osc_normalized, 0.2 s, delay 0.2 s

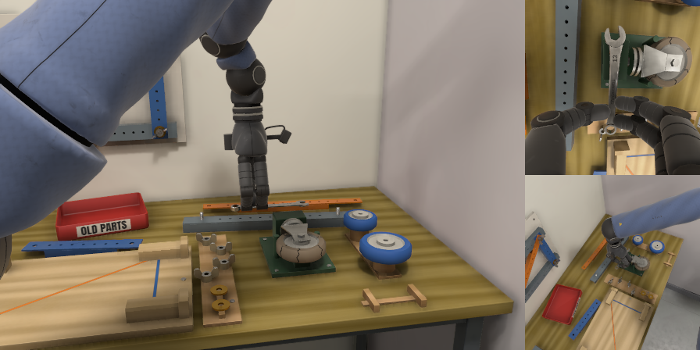R 531 -650 88, -10 0 -99, -98 17 10, 4, tips 0 -15 158, 15 12 160, -15 12 160. Base. Camera -316 -415 434, 91 -28 -30, -30 -96 -2

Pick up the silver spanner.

[-0.013, -0.038, -0.039, 0.000, 0.000, 0.000, 1.00, 0.000, 0.000, 0.000, 0.000, 0.000, 0.000, 0.000, 0.000, 0.000, 0.000, 0.000, 0.000]
